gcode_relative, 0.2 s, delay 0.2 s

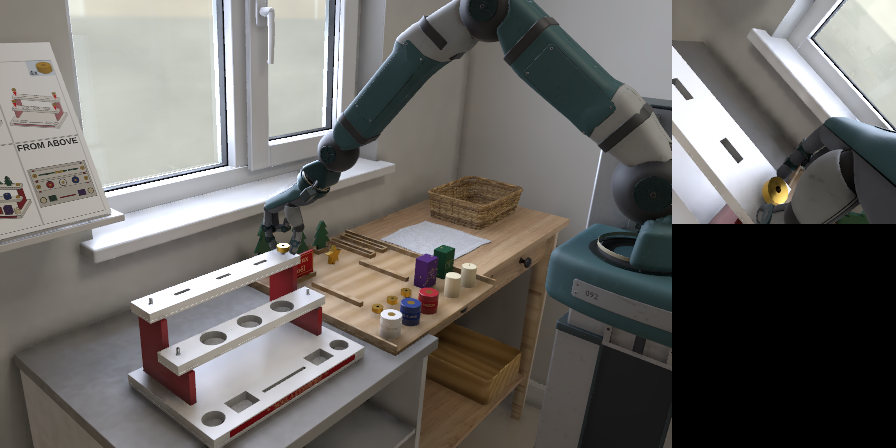R 197 -609 985, 0 0 -100, 19 -98 0, 19, tips 15 23 124, 15 70 125, 6 43 68. Base. Camera 935 196 1439, -70 -63 -35, -68 73 3

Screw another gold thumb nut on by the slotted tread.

G91 G1 X0.1 Y0.3 Z9.2 A0.0 B0.0 C0.0 S17.5
